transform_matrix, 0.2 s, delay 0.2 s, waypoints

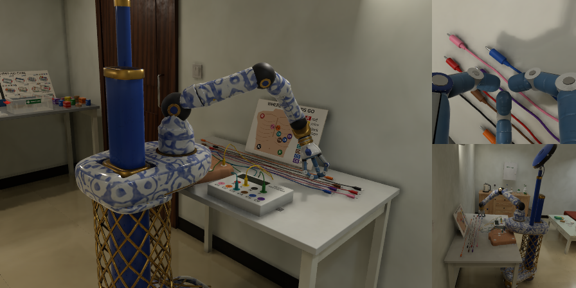R 528 -369 55, -1 -51 -86, 1 86 -51, 12, tips 0 -14 133, 12 7 132, -12 7 133. Base. Camera -837 -1074 614, 69 67 -28, 70 -72 3
matrix: -1.000 0.014 -0.011 0.528 0.017 0.859 -0.511 -0.369 0.002 -0.511 -0.860 0.055; gripper: 0.012; thumb: 0.000 -0.014 0.133; index: 0.012 0.007 0.132; middle: -0.012 0.007 0.133
base: 0.000 0.000 0.000

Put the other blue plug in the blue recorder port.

matrix: -0.999 0.032 -0.021 0.528 0.038 0.860 -0.509 -0.389 0.002 -0.509 -0.861 0.043
